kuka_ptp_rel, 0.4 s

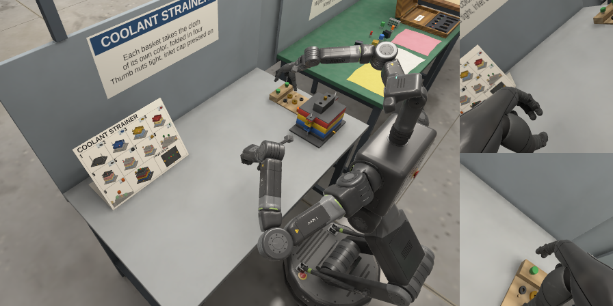R joints 118 39 -116 82 83 -55 48, 628 -232 162, 0 0 -100, 100 0 0, 96, tips 15 -12 123, 24 106 124, 7 106 125, -10 40 67, -21 39 60. L joints 54 76 -32 131 76 -80 42, 398 279 163, -1 -9 -100, -99 17 0, 28, tips 15 -25 124, 24 -68 125, 6 -69 125, -10 -40 66, -22 -39 59. Torso joints 270. Base. Camera -101 965 1188, 45 -48 -75, -73 -68 0

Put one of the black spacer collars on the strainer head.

R: PTP_REL {A1 0.00, A2 -0.27, A3 0.00, A4 -0.10, A5 -0.02, A6 -0.10, A7 0.14}
L: PTP_REL {A1 -0.28, A2 0.34, A3 0.06, A4 -0.19, A5 0.18, A6 0.46, A7 -0.29}
L: GRIP(28.5)
SET_base({forward -8.3, left -54.3, turn_left 0.00})
